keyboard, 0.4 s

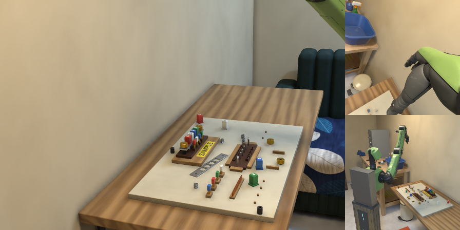R 100 38 1054, 0 100 -1, -97 0 -23, 72, tips 15 -12 123, 15 105 124, 6 44 74, -10 40 66. Base. Camera 1491, -2 34 94, 100 5 0

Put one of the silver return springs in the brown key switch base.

> d1 s2 B -13 0 -3.2
